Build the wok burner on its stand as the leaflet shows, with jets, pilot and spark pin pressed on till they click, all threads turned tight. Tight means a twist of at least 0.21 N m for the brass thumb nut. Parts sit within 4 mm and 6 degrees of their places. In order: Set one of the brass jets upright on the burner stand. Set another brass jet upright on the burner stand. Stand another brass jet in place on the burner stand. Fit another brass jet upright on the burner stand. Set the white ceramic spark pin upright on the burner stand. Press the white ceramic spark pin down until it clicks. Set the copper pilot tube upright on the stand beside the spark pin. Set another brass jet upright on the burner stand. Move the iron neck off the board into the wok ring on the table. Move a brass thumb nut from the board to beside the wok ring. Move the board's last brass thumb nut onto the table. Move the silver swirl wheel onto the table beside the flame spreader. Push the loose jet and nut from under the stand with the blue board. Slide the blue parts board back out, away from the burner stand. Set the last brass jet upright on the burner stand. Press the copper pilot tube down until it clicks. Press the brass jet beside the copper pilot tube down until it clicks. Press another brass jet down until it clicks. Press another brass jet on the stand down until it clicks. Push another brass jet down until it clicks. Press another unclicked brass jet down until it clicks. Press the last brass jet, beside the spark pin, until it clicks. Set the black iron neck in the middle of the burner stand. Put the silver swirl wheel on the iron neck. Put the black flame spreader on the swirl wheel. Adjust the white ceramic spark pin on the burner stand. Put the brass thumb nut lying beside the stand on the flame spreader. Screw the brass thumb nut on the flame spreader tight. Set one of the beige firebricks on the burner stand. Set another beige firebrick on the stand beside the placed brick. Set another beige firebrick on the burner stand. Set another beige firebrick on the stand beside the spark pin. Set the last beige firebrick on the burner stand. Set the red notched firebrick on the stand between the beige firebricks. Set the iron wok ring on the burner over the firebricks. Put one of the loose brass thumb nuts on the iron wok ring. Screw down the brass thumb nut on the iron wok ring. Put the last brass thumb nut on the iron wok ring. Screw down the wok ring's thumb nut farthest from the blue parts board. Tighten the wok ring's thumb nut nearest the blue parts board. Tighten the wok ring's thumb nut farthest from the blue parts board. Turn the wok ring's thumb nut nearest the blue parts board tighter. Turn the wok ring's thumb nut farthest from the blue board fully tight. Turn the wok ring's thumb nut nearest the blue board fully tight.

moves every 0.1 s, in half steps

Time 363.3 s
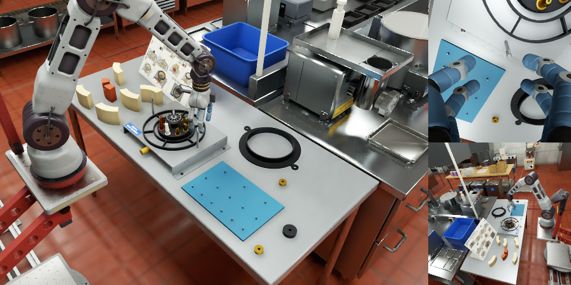C540 R497706519500600500534501594058t519463646i518537647m482537646r482463647e431582493

R583502402500568500500
R583500402498568500500
R583502402498568498500
R581500402498570498500
R583500404500570498500
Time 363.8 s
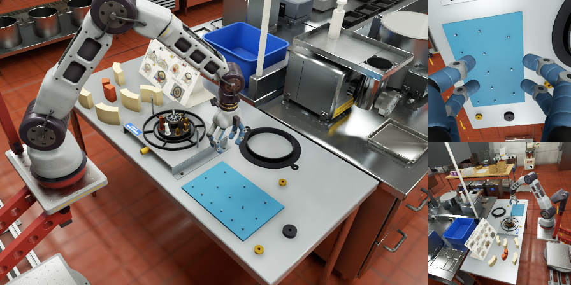C540 R520706492499600500584501555058t519463646i518537647m482537646r482463647e444589482

R583500404500568498500
R583500402498568500500
R583502402498568500500
R583502402500568500500
R581500402500570498500
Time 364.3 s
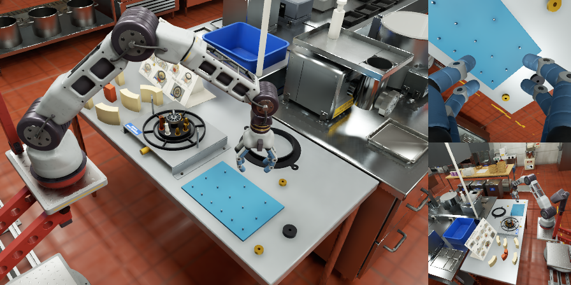C540 R542706466499600500600501494058t519463646i518537647m482537646r482463647e459602470

R581502404498570498500
R581502404498568498500
R580506408500564500500
R574514417500560500500
R558552436498546498500
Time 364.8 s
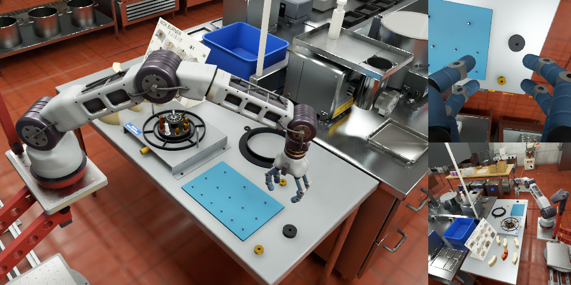C540 R564707442499600501578501437058t519463646i518537647m482537646r482463647e474625457

R537590455498532498500
R518610477500516498500
R506610494
R500584502
R500554502
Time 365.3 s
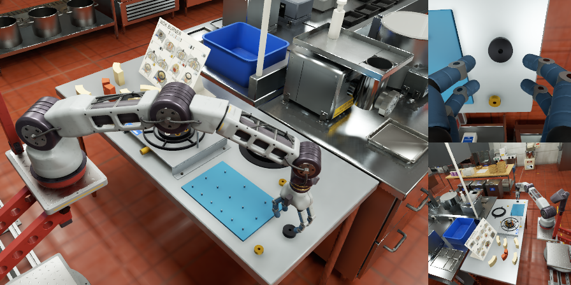C540 R569733436500600500568501426058t519463646i518537647m482537646r482463647e480643453

R500522500
R500508500
hold
hold
R504512504t500503501i500496500m500497501r500504500
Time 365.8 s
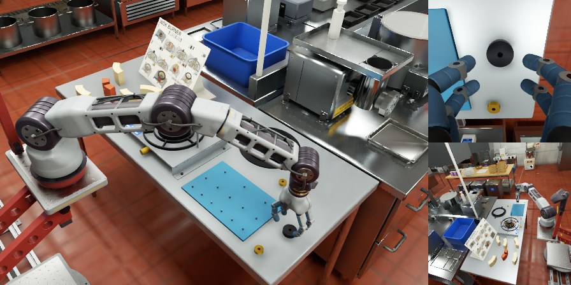C540 R569736436500600500568500427058t519463646i518537647m482537646r482463647e481644453

R507524508t500505501i500495500m500495501r500505500
R506522506i500495500r500505500
R502512502t499504499i500495499m500495499r500505499
R504522504t499513497i500481496m500482496r500518496
R506538506498500500500t500501500i500499500m500499500r500501500
